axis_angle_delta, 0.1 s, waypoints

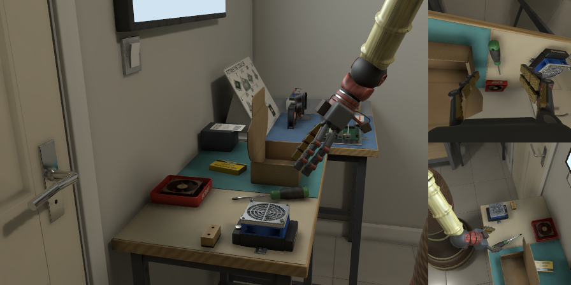R 530 -246 109, 47 34 -81, -52 85 6, 102. Camera 104 754 506, 54 -78 -30, -83 -56 -3

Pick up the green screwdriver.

position: 0.3 -0.2 -0.7; rotation: -0.53 -0.30 0.79 5.7
